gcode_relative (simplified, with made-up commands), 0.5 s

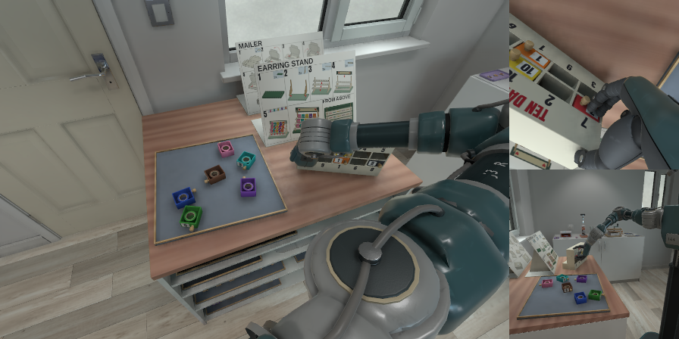R 316 -584 951, 52 -81 -27, -14 23 -96, 52, tips 14 11 125, 24 78 125, 7 79 125, -10 40 66, -21 39 59. Base. Head -50 48. Camera 99 -62 1421, 43 -51 -74, -77 -64 0

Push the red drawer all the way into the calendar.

G91 G1 X-1.3 Y1.9 Z4.1 A0.0 B0.0 C0.0 S37.6
M100 (thumb) 1.0 -0.8 -0.8
M100 (index) 0.3 4.5 0.1
M100 (middle) -0.8 4.0 -0.1
